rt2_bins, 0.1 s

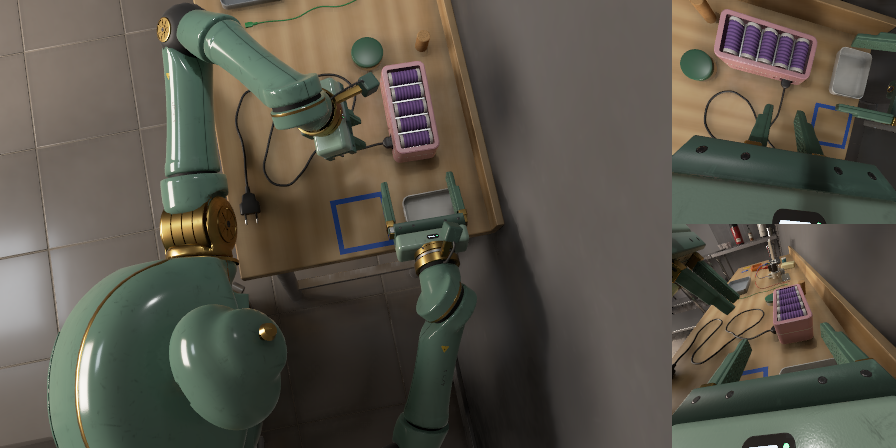R 535 292 930, -10 95 -29, 99 11 0, 97. L 438 378 960, 41 5 -91, 13 -99 0, 30. Camera 386 -6 2154, 1 19 -98, 100 -6 0

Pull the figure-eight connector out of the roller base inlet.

0 129 141 126 130 128 127 30 130 128 125 128 126 126 185
